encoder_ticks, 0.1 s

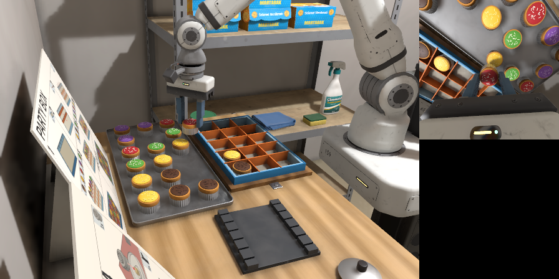R joints 10 26 103 0 51 -60, 575 -91 869, 0 -1 -100, 77 -63 0, 42. Torso joints 381. Base. Camera 760 723 1250, -25 -85 -46, -96 27 2
2160,2345,3215,2043,2632,1362,42,381,0,0,2048

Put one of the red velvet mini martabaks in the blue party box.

2137,2283,3326,2044,2586,1385,42,381,0,0,2048
